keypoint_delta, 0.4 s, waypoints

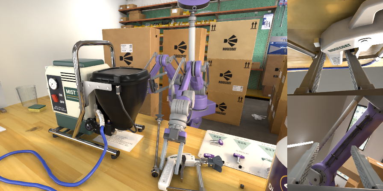R 129 208 907, 70 -46 -54, 24 87 -43, 70. L 84 427 461, -27 71 -65, 92 -1 -39, 43. Camera 447, 0 31 95, 100 1 0

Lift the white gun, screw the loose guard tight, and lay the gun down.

R500500500 L515450537499500500499500500
